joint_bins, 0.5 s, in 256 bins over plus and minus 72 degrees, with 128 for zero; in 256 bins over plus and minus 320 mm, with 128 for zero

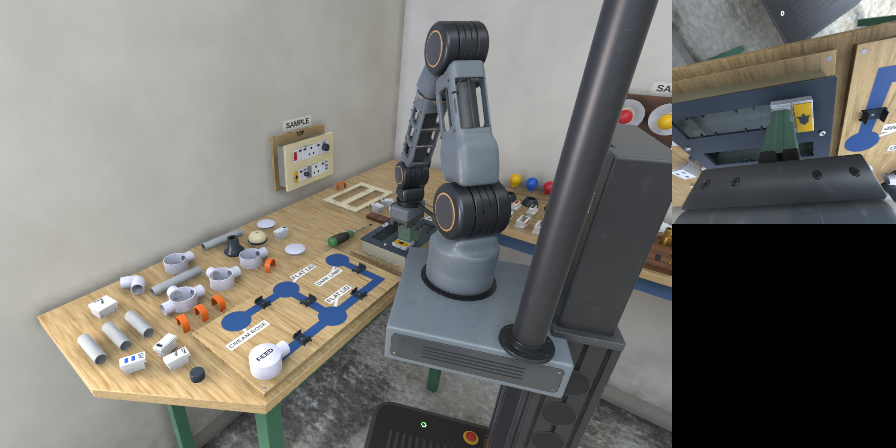R joints 58 19 142 0 18 -35, 205 -236 79, 0 -1 -100, 38 92 -1, 0. Torso joints 578. Base. Camera 101 751 626, 27 -85 -46, -95 -30 0

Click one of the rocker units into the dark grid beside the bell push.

128 120 129 128 135 128 0 128 128 128 128
